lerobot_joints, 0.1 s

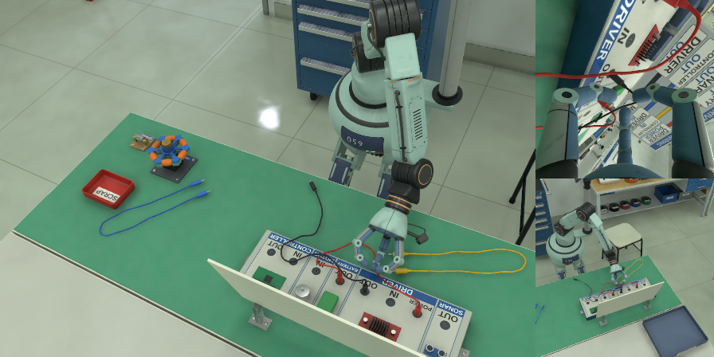R joints -32 31 115 51 -44 -31, 558 231 99, 86 -4 -51, 51 4 86, 24, tips 0 -20 133, 17 10 133, -17 10 133. Torso joints 213. Base. Camera 1199 421 1191, -54 -38 -75, -48 87 -9
{"j1.pos": -32.4, "j2.pos": 30.7, "j3.pos": 115.2, "j4.pos": 50.6, "j5.pos": -43.9, "j6.pos": -30.8, "grip.pos": 17, "thumb_x.pos": 0.0, "thumb_y.pos": -20.5, "thumb_z.pos": 132.9, "index_x.pos": 17.5, "index_y.pos": 10.1, "index_z.pos": 132.6, "middle_x.pos": -17.1, "middle_y.pos": 10.4, "middle_z.pos": 132.8, "t1.pos": 213.5, "forward.pos": 0.0, "left.pos": 0.0, "turn_left.pos": 0.0}

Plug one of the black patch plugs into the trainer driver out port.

{"j1.pos": -31.0, "j2.pos": 31.9, "j3.pos": 112.7, "j4.pos": 50.1, "j5.pos": -41.1, "j6.pos": -30.7, "grip.pos": 17, "thumb_x.pos": 0.0, "thumb_y.pos": -20.8, "thumb_z.pos": 133.1, "index_x.pos": 18.1, "index_y.pos": 10.0, "index_z.pos": 132.5, "middle_x.pos": -16.9, "middle_y.pos": 10.5, "middle_z.pos": 132.9, "t1.pos": 213.5, "forward.pos": 0.0, "left.pos": 0.0, "turn_left.pos": 0.0}
